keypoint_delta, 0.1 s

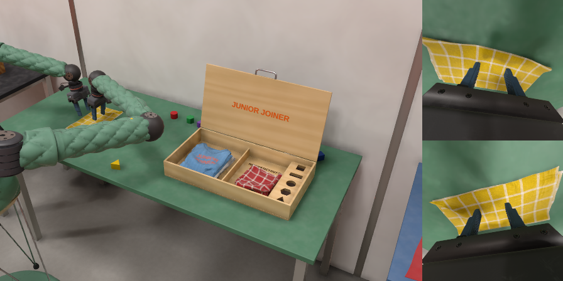R -571 1116 1877, -15 99 7, -46 0 -89, 53. L -657 1118 1921, 14 99 -8, 46 0 89, 54. Base. Camera 1172, 0 56 83, 100 0 0

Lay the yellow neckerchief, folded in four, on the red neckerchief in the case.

R500523500499500501499500501 L500523500501500501501500501 B500500500
